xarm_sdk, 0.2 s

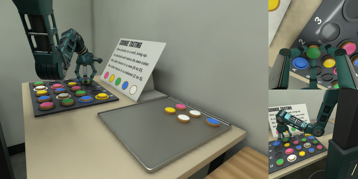R 293 321 33, 0 0 -100, -97 -25 0, 40, tips 0 -28 152, 25 14 152, -24 14 152. Base. Camera 91 -558 296, 48 81 -33, 87 -49 5
arm.set_servo_cartesian([292.9, 321.1, 33.1, 180.0, -0.1, -75.5])
arm.set_gripper_position(229)
arm.move_thumb(0.0, -27.6, 152.0)
arm.move_index(25.1, 14.5, 151.9)
arm.move_middle(-24.3, 14.0, 152.0)
base.move(0.0, 0.0, 0.0)

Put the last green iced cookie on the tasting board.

arm.set_servo_cartesian([293.1, 321.3, 30.9, 180.0, -0.1, -75.5])
arm.set_gripper_position(226)
arm.move_thumb(0.0, -28.6, 152.0)
arm.move_index(26.1, 14.5, 151.9)
arm.move_middle(-25.4, 14.1, 152.1)
